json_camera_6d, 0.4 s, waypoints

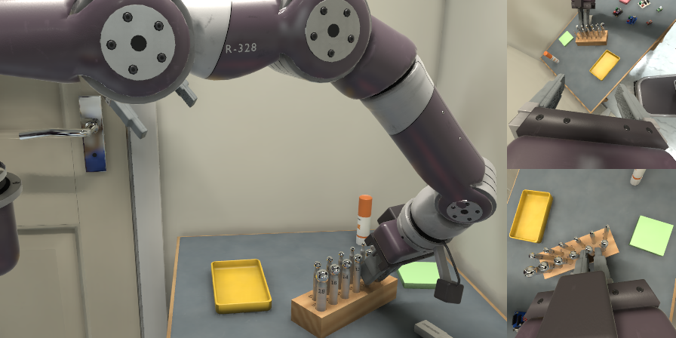R 178 151 765, -29 57 76, 88 -15 45, 14. L -145 -92 848, 63 78 -4, -70 54 -46, 94. Camera 1233, 0 -96 -29
{"right": {"position": [0.178, 0.151, 0.765], "rotation": [-0.368, -0.805, 0.465, 0.883, -0.145, 0.446], "gripper": 0.014}, "left": {"position": [-0.145, -0.092, 0.848], "rotation": [0.339, -0.313, -0.887, -0.702, 0.543, -0.460], "gripper": 0.094}}

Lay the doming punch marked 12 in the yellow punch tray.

{"right": {"position": [0.178, 0.151, 0.765], "rotation": [-0.367, -0.805, 0.466, 0.883, -0.146, 0.446], "gripper": 0.000}, "left": {"position": [-0.145, -0.091, 0.848], "rotation": [0.338, -0.313, -0.888, -0.702, 0.545, -0.459], "gripper": 0.094}}
